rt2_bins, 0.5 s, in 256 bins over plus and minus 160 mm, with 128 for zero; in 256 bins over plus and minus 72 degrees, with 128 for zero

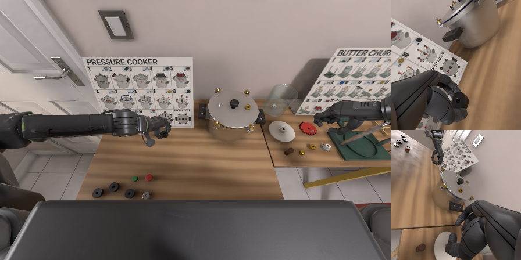R 337 -394 202, 0 0 -100, 65 76 0, 8, tips 15 25 91, 14 54 92, 5 36 62, -8 33 55, -18 33 50. L 405 136 52, -1 0 -100, -82 57 1, 25, tips 13 -21 104, 20 -59 105, 6 -58 105, -8 -36 47, -18 -35 43. Base. Head 0 58. Camera 121 -1 538, 53 0 -85, 0 -100 0

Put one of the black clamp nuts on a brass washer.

0 128 127 128 128 128 128 230 128 128 128 128 128 128 128 128 128 128 128 128 128 128 128 176 60 173 128 128 132 220 128 128 128 128 128 128 128 128 128 128 128 128 128 128 128 128 128 128 128 128
